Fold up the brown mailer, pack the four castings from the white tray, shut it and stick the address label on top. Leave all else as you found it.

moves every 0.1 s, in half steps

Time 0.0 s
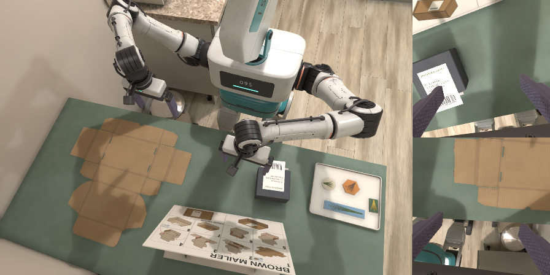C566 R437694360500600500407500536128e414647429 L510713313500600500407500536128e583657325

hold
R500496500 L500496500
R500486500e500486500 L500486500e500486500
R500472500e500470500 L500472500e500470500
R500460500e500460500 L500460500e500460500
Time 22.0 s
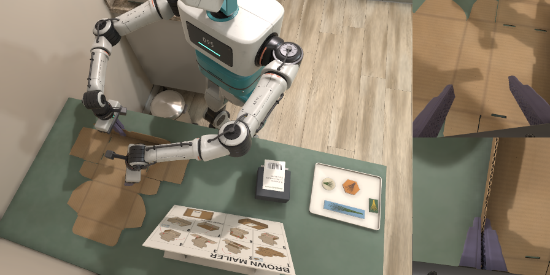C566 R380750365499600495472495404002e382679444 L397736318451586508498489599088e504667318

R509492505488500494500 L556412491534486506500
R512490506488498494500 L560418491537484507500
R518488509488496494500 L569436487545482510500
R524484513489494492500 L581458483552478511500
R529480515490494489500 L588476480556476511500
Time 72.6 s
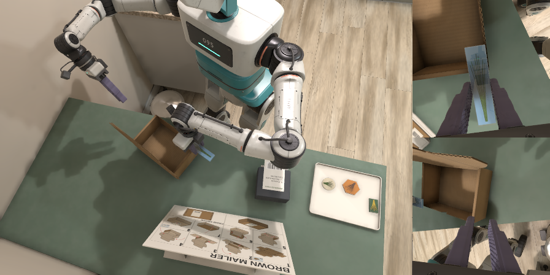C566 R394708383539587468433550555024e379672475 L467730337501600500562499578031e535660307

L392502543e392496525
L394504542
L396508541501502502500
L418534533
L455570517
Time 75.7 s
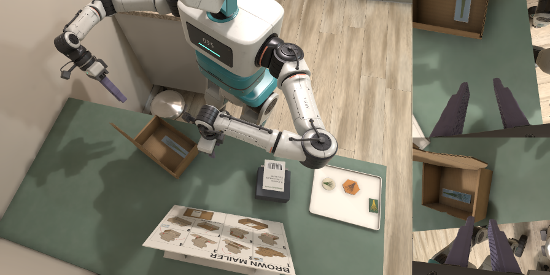C566 R394708383539586468433550554024e379672475 L486730332499600500532500595041e554661307

L607500442501468497500
L605500436501466497500
L602502435499464498500
L606502440498464496500
L612500446498464496500
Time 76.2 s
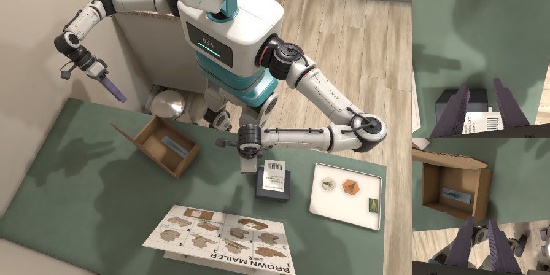C566 R394708383539586468433550555024e379672475 L515729315500600500500500600041e588666318

L621498455499464498500
L630500466501464497500
L639500480501464497500e587526607
L648498489499464498500e580536621
L650500490499464498500
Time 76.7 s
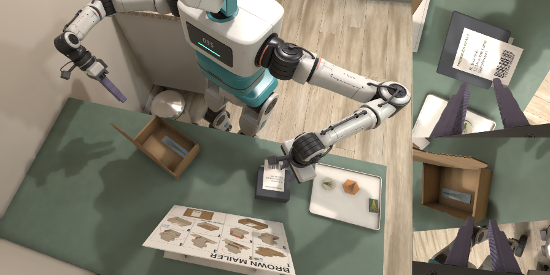C566 R394708383539586468433550554024e379672475 L553729309499600500465499594041e613673346

L647500487499464498500
L641502479499466498500e528494586
L635502471501468497500
L628510465501472497500
L621524462498480496500
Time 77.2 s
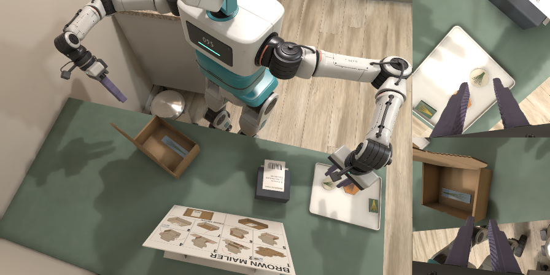C566 R394708383539586468433550555024e379671476 L587730303499600501441499581041e621673368

L605530465498490496500e503500510
L581528474e500504500
L551520482e499508498
L522508490e500498500
L505502496e500500500
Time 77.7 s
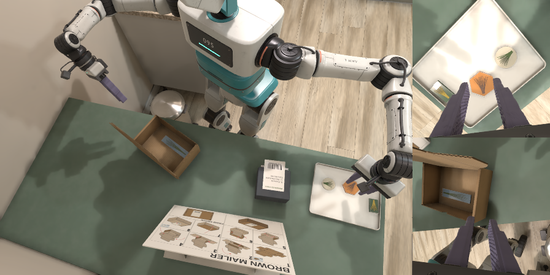C566 R394708383539586468433550555024e379672475 L606736297500600500437500578041e622674370

hold
hold
L511526508500498500533
L524552517500496500500
L523562516
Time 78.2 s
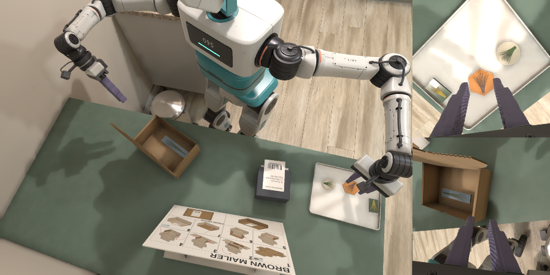C566 R394708383539586468433550555024e379672475 L609743299500600500436500577041e622674372

L513560509
L504554503
L501546502e499514503
L500526500
L500508500
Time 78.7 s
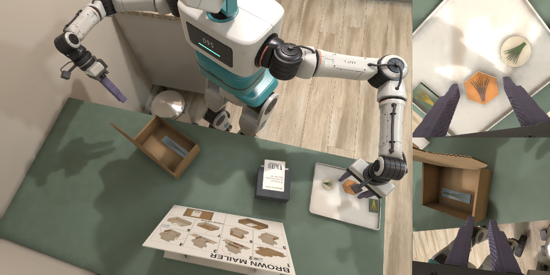C566 R394708383539586468433550555024e379672475 L610755300500600500436500577074e622677373

hold
hold
L500500500500500500460
L500500500500500500460
L500500500500500500460
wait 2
L500500500500500500460
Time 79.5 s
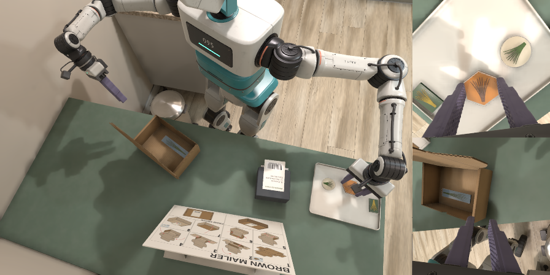C566 R394708383539586468433550555024e379672475 L610755300500600500436500577053e622677373

L500500500500500500490
L500500500500500500490
L500482500500500500490
L500450500
L496422500
L488406503e502486504
